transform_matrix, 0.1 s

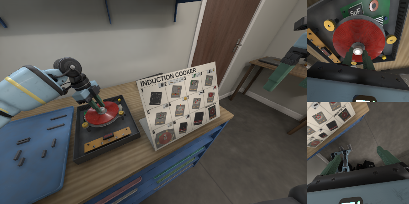R 402 -420 1155, 0 0 -100, 0 -100 0, 110. L 604 204 952, -6 -26 -96, 98 -20 -1, 28. Base. Camera 203 -11 1304, 75 -10 -65, -13 -99 0
right matrix: 1.000 -0.001 0.001 0.402 -0.001 -1.000 0.000 -0.420 0.001 0.000 -1.000 1.155; gripper: 0.110
left matrix: 0.187 0.981 -0.058 0.604 0.946 -0.196 -0.260 0.204 -0.266 -0.007 -0.964 0.952; gripper: 0.028
base: 0.000 0.000 0.000

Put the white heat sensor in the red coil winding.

left matrix: 0.187 0.981 -0.059 0.604 0.946 -0.196 -0.259 0.204 -0.266 -0.007 -0.964 0.947; gripper: 0.000
